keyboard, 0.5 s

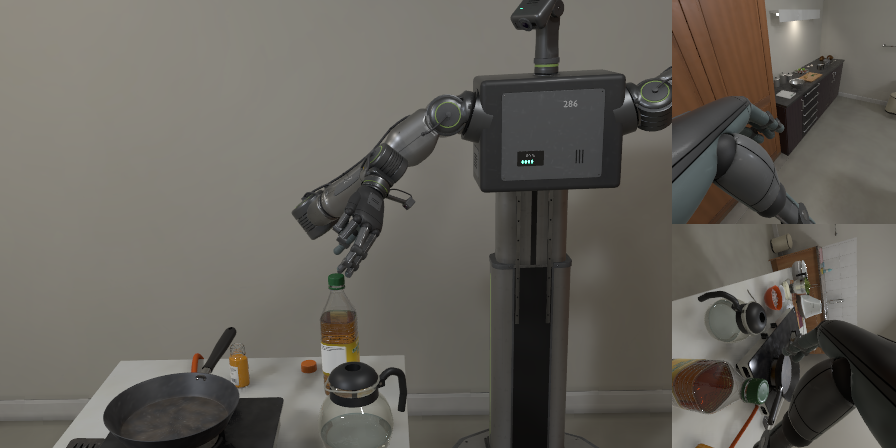R -12 489 1471, -64 77 -7, 12 0 -99, 114, tips 18 -12 147, 28 124 149, 8 124 149, -12 48 79, -25 46 71. L 930 122 1494, -27 84 -47, -73 15 67, 114, tips 18 13 147, 25 -124 148, 5 -124 149, -15 -125 145, -33 -123 122. Camera 1656, -1 27 96, 100 6 0

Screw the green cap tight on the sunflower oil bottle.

R> r2 s2 i6 q14 l4 x34 thumb 0 19 0 index 0 -17 0 middle 0 -17 0
